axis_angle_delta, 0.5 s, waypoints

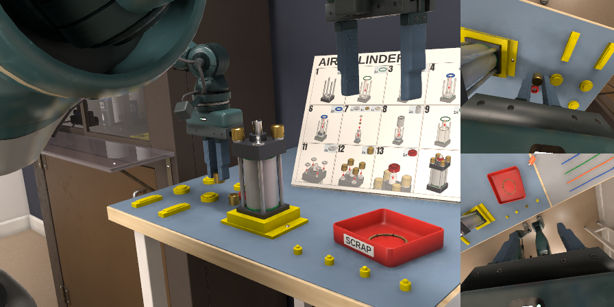R 361 -248 251, 1 0 -100, -23 -97 0, 78. L 454 148 74, 1 1 -100, -1 100 1, 20. Base. Camera -113 -530 310, 65 73 -22, 73 -68 -8

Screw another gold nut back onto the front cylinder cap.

right position: 0.0 0.0 0.0
left position: -0.5 -2.3 12.1; rotation: -0.04 -0.01 1.00 14.0; gripper: 1.5
base: 0.0 0.0 0.0
